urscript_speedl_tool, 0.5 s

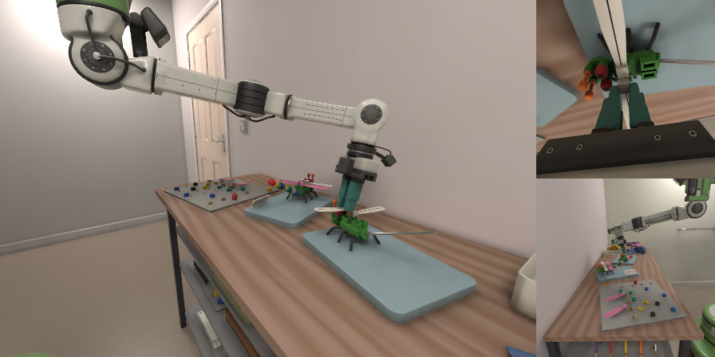R 198 211 592, -22 97 -8, 39 1 -92, 15. Base. Camera 325, 0 23 97, 100 1 0

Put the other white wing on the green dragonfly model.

speedl(in_tool([0.008, 0.000, 0.029, 0.00, 0.00, 0.00]), a=5)
rq_move(225)
set_base([0.000, 0.000, 0.000])
